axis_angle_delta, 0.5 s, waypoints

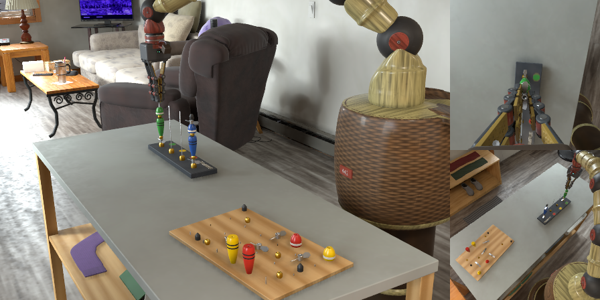R 611 -511 199, 0 0 -100, -98 -21 0, 10. Base. Camera 1149 1339 628, -37 -88 -31, -92 39 -3

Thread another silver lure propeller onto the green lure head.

position: 0.0 -0.1 -1.0; gripper: 0.0
base: 0.0 0.0 0.0
